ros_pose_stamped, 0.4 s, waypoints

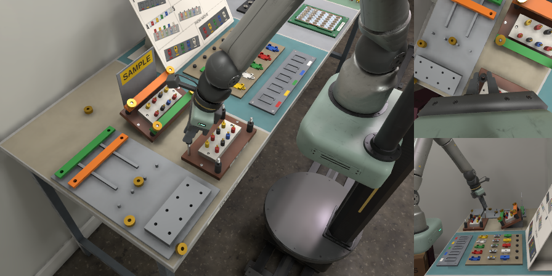R 354 392 101, 30 18 -94, 50 -87 0, 17. Base. Camera 18 841 755, 34 -54 -77, -84 -55 2
pose: {position: {x: 0.3544, y: 0.3923, z: 0.1005}, orientation: {x: -0.951, y: -0.253, z: -0.172, w: 0.048}}
gripper: {position: 0.0173}
base: {forward: 0.0000, left: 0.0000, turn_left: 0.000}

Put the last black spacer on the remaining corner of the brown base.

pose: {position: {x: 0.3546, y: 0.3933, z: 0.0901}, orientation: {x: -0.952, y: -0.251, z: -0.169, w: 0.041}}
gripper: {position: 0.0133}
base: {forward: 0.0000, left: 0.0005, turn_left: 0.000}
